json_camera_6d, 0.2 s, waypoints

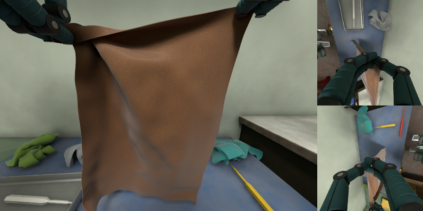R 107 -112 120, 0 74 67, 1 67 -74, 0, tips 0 -10 143, 12 -5 144, -12 -4 144. L -120 -80 123, 1 73 68, 0 -68 73, 0, tips 0 16 143, 12 8 142, -12 5 144. Base. Head 0 14. Camera 1094, 0 -97 -25
{"right": {"position": [0.107, -0.112, 0.120], "rotation": [1.000, -0.003, 0.006, 0.006, 0.673, -0.740], "gripper": 0.000, "thumb": [0.000, -0.010, 0.143], "index": [0.012, -0.005, 0.144], "middle": [-0.012, -0.004, 0.144]}, "left": {"position": [-0.120, -0.080, 0.123], "rotation": [-1.000, 0.005, 0.009, 0.003, -0.685, 0.729], "gripper": 0.000, "thumb": [0.000, 0.016, 0.143], "index": [0.012, 0.008, 0.142], "middle": [-0.012, 0.005, 0.144]}, "base": [0.000, 0.000, 0.000], "head": [-0.001, 0.249]}

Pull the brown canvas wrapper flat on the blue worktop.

{"right": {"position": [0.108, -0.104, 0.094], "rotation": [1.000, -0.003, 0.007, 0.007, 0.634, -0.774], "gripper": 0.000, "thumb": [0.000, 0.002, 0.136], "index": [0.012, -0.016, 0.138], "middle": [-0.012, -0.013, 0.138]}, "left": {"position": [-0.121, -0.070, 0.097], "rotation": [-1.000, 0.000, 0.007, 0.005, -0.645, 0.764], "gripper": 0.000, "thumb": [0.000, 0.001, 0.137], "index": [0.012, 0.013, 0.139], "middle": [-0.012, 0.016, 0.138]}, "base": [-0.001, 0.000, 0.000], "head": [-0.001, 0.250]}
